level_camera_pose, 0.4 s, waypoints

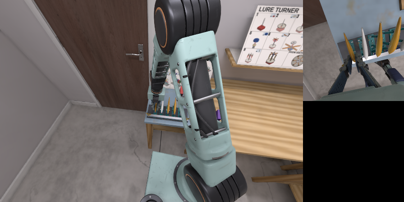R 29 662 425, 0 100 1, 99 0 -14, 13. Base. Camera 740, 0 81 59, 100 0 0
R507665356500600501599500486013 B500500500

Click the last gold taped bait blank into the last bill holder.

R507665356500600501599500486023
